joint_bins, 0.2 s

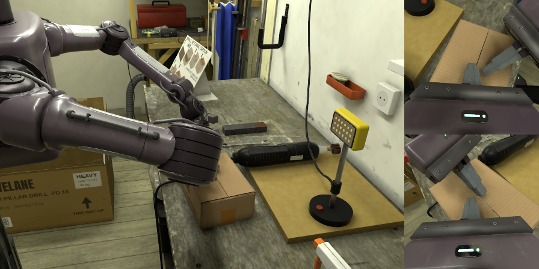R joints 78 26 -121 95 -2 -21 -91, 529 61 119, 49 60 -64, 78 -63 1, 0. L joints 81 38 -115 81 -22 19 -116, 567 74 119, 16 -65 -74, -97 -25 1, 0. Torso joints 933. Base. Camera 191 -799 765, 31 82 -48, 94 -34 1

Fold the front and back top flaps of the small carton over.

133 130 128 135 125 126 131 0 132 130 129 132 125 128 130 0 127 128 128 128
